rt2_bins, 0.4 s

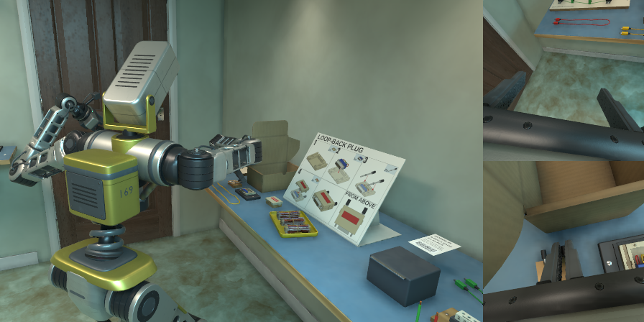R 614 -69 31, 46 -33 -83, -58 -81 0, 7. L 324 414 244, 80 -10 -59, -39 -83 -39, 110. Camera -662 -728 536, 85 44 -28, 47 -88 3

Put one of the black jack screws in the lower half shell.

0 102 110 142 128 128 128 254 128 128 128 128 128 128 0
